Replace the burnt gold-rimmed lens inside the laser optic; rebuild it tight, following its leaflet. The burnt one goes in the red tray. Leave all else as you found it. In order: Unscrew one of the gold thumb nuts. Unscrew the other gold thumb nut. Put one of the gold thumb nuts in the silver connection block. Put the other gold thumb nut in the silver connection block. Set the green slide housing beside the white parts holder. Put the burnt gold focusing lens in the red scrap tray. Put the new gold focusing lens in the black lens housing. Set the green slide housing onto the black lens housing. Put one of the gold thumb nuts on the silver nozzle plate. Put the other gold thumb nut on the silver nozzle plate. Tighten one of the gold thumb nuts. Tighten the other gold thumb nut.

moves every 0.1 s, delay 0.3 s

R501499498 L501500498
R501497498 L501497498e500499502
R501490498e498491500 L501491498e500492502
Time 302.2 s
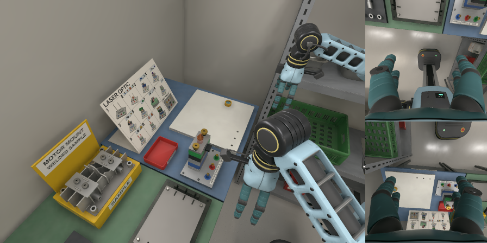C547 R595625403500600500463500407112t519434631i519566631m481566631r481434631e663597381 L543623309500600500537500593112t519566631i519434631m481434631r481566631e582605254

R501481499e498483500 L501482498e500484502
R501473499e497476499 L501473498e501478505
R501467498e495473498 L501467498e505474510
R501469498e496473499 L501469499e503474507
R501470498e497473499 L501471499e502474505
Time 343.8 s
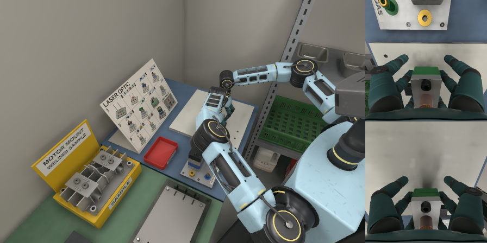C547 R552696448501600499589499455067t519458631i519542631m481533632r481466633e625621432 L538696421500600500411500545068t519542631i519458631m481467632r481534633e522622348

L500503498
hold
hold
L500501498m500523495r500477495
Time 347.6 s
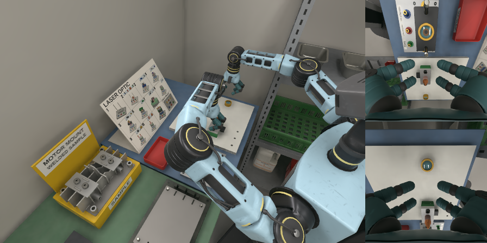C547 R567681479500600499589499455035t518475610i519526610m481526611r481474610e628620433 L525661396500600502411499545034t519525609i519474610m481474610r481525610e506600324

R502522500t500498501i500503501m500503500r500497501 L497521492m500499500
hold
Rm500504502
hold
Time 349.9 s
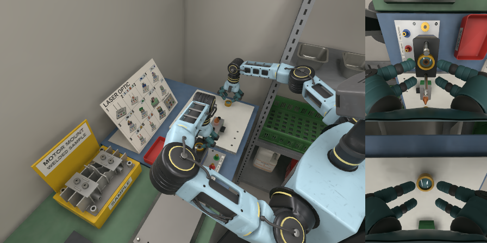C547 R570699483500600500589499455033t518475609i519525609m481525609r481475610e627628434 L520674385500600500411500546033t519525609i519475609m481475609r481525610e497604313

R501510498 L501511498
hold
hold
hold
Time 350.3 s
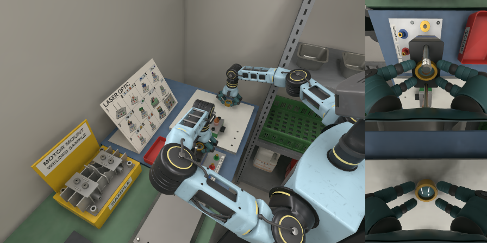C547 R569706483500600500589500455033t518475609i519525609m481525609r481475610e625632433 L520682385500600500411500546033t519525609i519475609m481475609r481525610e497607314

hold
Rt500505500i500495500m500495500r500504500 Lt500495500i500505500m500505500r500495500
hold
Rt500505500i500495500m500495500r500504500 Lt500501500i500505500m500505500r500495500
Rt500505500i500495500m500495500r500506500 Lt500503500i500505500m500498500r500502500
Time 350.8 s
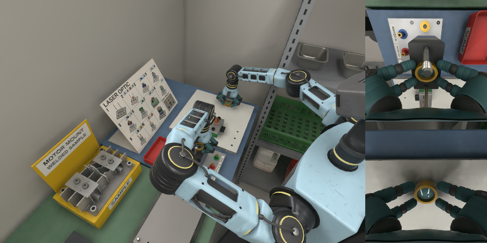C547 R569707483500600500589500455033t518475609i519525609m481525609r481475610e625633433 L520683385500600500411500545033t519524609i519476609m481476609r481525609e497607314

Rt500505500i500495500m500495500 Li500505500
Rt500500499i500499500m500500499r500506500 Li500502500
Rt500501498i500498498m500498498r500502498 Lt500498499i500501499m500504499r500496499
Rt500503497i500495496m500495496r500504496 Lt500496499i500503498m500507498r500493498
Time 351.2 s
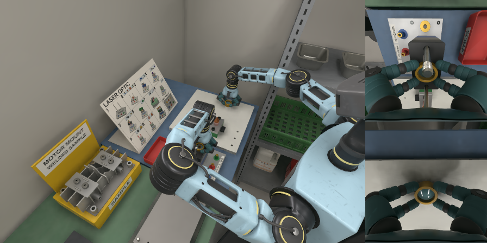C547 R569707483500600500589500455021t518482610i519519609m481519610r481481610e625633433 L520683385500600500411500545025t519523609i519482609m481479609r481521609e497607314

Rt500505497i500492495m500491495r500506495 Lt500495498i500505497m500509497r500491497
Ri500493496m500492496
Ri500494497m500494497 Lm500504498r500495498
hold
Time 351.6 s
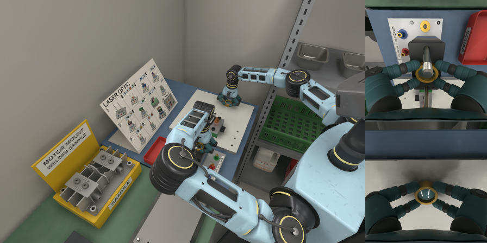C547 R569707483500600500589500455019t518482608i519518609m481518609r481482609e625633433 L520683385500600500411500545021t519521608i519483608m481482608r481520608e497607314

hold
L500493499
R501498499 L500486499
R501490499 L500473499
R501479498 L500462499t500499500i500502499m500502499
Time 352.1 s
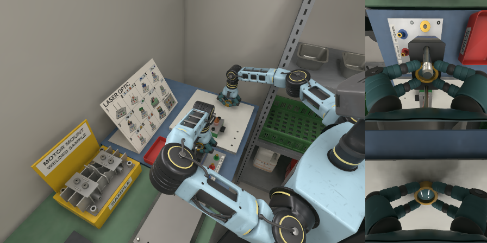C547 R569707483500600500589500455018t518483608i519517608m481517608r481482609e625633433 L520683385500600500411500545019t519519607i519484608m481483607r481519608e497607314

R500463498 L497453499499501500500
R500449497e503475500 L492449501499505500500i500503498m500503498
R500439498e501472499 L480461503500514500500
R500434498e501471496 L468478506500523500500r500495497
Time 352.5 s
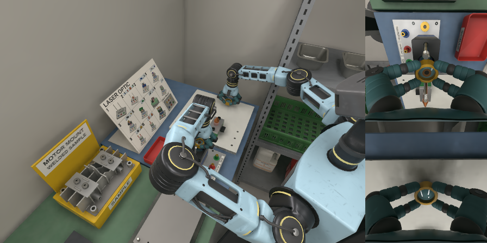C547 R569703483500600500589500455018t518483608i519517608m481517608r481482609e626632433 L519673385500600500411500546019t519519607i519484608m481483607r481519608e497604313

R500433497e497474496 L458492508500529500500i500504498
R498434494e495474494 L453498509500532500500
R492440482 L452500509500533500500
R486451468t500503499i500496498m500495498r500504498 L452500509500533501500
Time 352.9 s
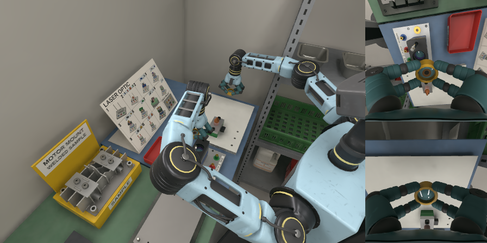C547 R569683483500600501589501455018t518483608i519517608m481517608r481483608e628622433 L512661387500600500421500561019t519519608i519484608m481483607r481519608e498601311

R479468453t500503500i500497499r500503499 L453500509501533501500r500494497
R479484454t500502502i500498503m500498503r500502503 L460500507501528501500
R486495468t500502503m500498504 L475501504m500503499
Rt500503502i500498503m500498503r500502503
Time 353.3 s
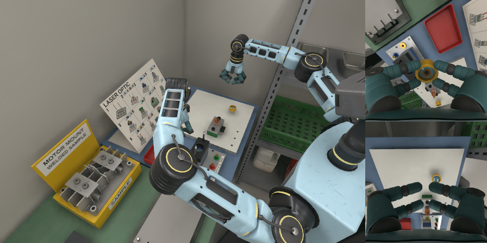C547 R566664477500600501589501455008t518487606i519512606m481511606r481488605e629613432 L496661390501600499449501586019t519519608i519484608m481483607r481519608e497606313

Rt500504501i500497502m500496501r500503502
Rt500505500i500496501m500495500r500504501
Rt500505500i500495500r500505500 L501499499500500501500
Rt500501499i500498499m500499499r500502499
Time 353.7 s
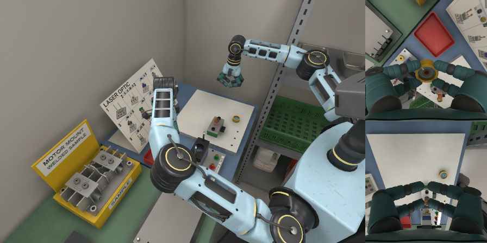C547 R561662467500600501589500455003t518490609i519509609m481509609r481490608e630610431 L487661392501600500467501594019t519519608i519484608m481483607r481519608e497609316

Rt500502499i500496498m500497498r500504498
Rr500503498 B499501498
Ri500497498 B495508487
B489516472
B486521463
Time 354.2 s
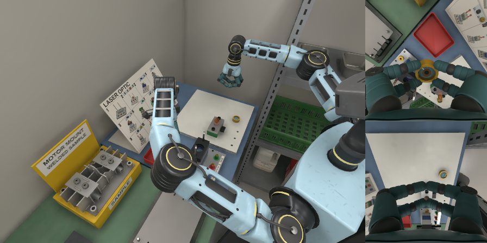C547 R561662467500600500589500455000t518493609i519507609m481506609r481493609e629610431 L487661392500600500467500594019t519519608i519484608m481483608r481519608e497608316

Lr500494496 B488518469
Rt500501499 B494509484
Ri500498498r500502498
hold
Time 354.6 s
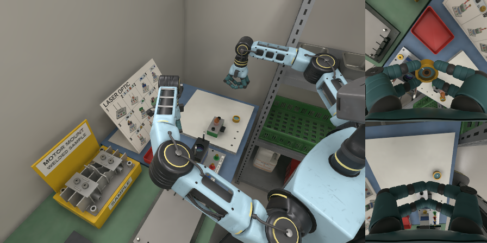C547 R571662464500600500586500448000t518494609i519506609m481506609r481493609e636610423 L492661394500600500474500597019t519519608i519484608m481483608r481519608e495608317

hold
Li500502498m500502499r500496497
Rt500501499m500498498 Lt500501500i500501499m500501500r500497498
hold
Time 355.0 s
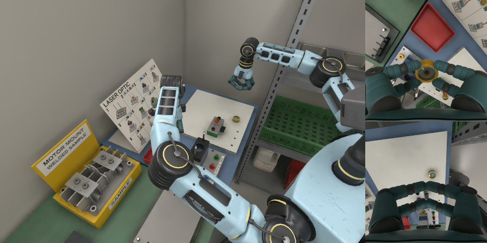C547 R574662462501600500584500446000t519494609i519506609m481506609r481493609e638610419 L493662395500600499477501597019t519519608i519484608m481483608r481519608e495609318

Ri500498498 Li500502499
Rm500498499r500502499
Rr500501499
Lm500502499
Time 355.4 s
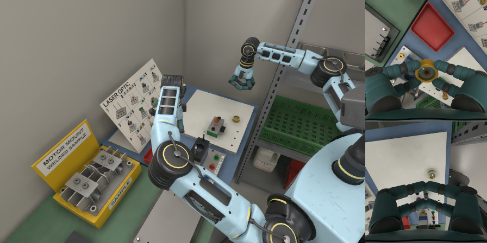C547 R574661461500600501584500446000t519494609i519506609m481506609r481493609e638610419 L493661394500600500477500597021t519520608i519483608m481483608r481519608e495608318

Rt500500499
hold
R501501498i500499499m500499499 L499500499
R501507494500499500500t500497501i500503500m500503500r500497500 L490500499500503500500
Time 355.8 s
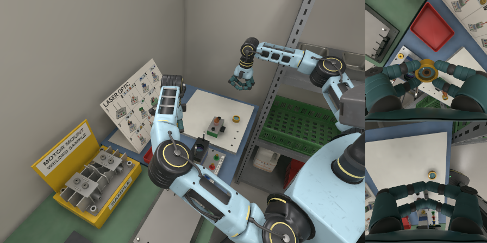C547 R574662462500600500584500446000t519494609i519506609m481506609r481493609e638610419 L493661395500600500477500597021t519520608i519483608m481483608r481519608e495608318

R502516488500497500500t500488502i500512501m500512501r500489501 L478500499500507500500
R503528480500495500500t500483501i500518501m500518501r500483501 L464504499500512500500
R504538474500494500500t500485500i500516500m500517500r500484500 L455510499501515500500t500499500r500496498
R503544475500494501500i500510500m500510500r500490500 L461522498501513500500i500503498m500503498
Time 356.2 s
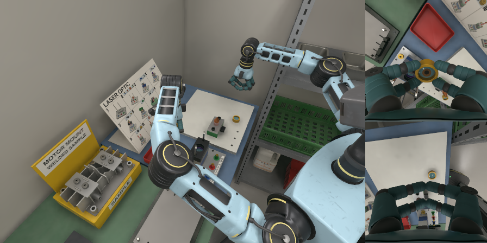C547 R574662461500600500584500446000t519492608i519507609m481507609r481492609e639610419 L492661395500600500478500597021t519520608i519483608m481483608r481519608e495609318

R503546478499495501500 L473535498i500504498r500495497
R503547485499496500500r500499500 L487545498t500499500m500504498r500494497
R502546491t500501500i500499500 L495549499t500499499
R501540496i500499500 L499550499
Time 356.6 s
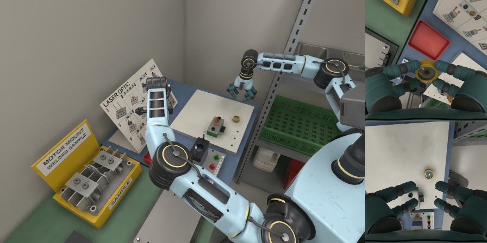C547 R575674454500600501588500452033t519475610i519524609m481524610r481476610e644614421 L479665395501600500492500600021t519520608i519483608m481483608r481519608e494613320

R501532498 L500549499
R501520498 L501544498
L501536498t500499500
L501523498
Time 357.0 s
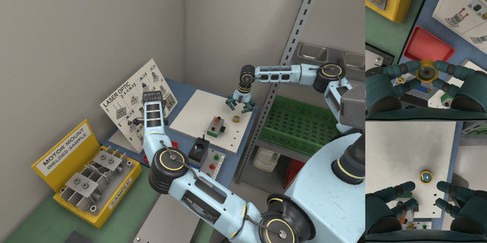C547 R575690451501600500589499455033t519475609i519525609m481525610r481475610e645620422 L475681395501600500495500600020t519520607i519484608m481483608r481519608e493620320

R501500499
Li500503498m500502498r500496497
L501500499t500501500i500502499m500501499r500497498
hold
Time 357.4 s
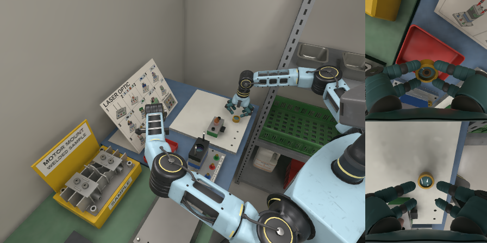C547 R575695450500600500589500455032t519476609i519524609m481525610r481475610e645622422 L475694395500600500495500600020t519520607i519484608m481483608r481519608e493626321

hold
Lt500499500
Li500501499
hold
Li500502499
hold
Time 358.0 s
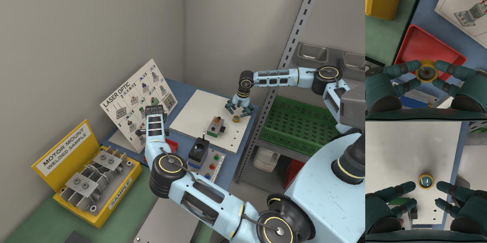C547 R576695450500600500589500455032t519476609i519524609m481525610r481475610e645622422 L475695395500600500495500600021t519520608i519484608m481483607r481519608e492626321

hold
R500509499 L501513499
R500519500 L501526498
R500525500e494509500 L501535498500500501500
R500525500e493508500 L500533499r500496498
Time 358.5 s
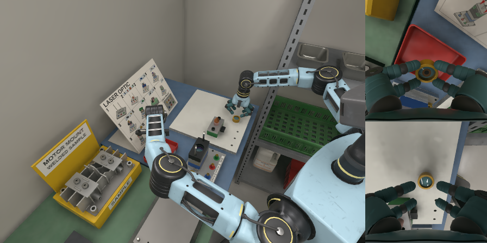C547 R576695450500600500589500455032t519476609i519524609m481525610r481475610e645622422 L475695395500600500495500600021t519520608i519483608m481483607r481519608e492626321

R501521499 L500527499i500503498m500502499r500495497
R502516499 L501519498i500504498m500503499
R501510499 L501510498t500499499
Lt499500500i500502499m500501500r500497498
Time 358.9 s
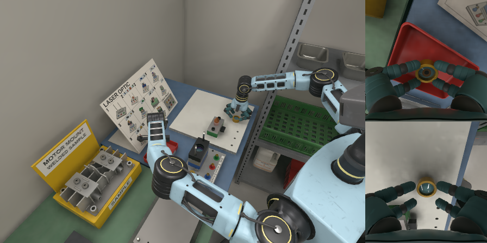C547 R575704451500600500589499455032t519476609i519524609m481525610r481475610e643624422 L475706395500600500495500600020t519520608i519483608m481483607r481519608e493631322

Lt499500500
Lt500500501m500501499
Lt501500500
Lm500502499
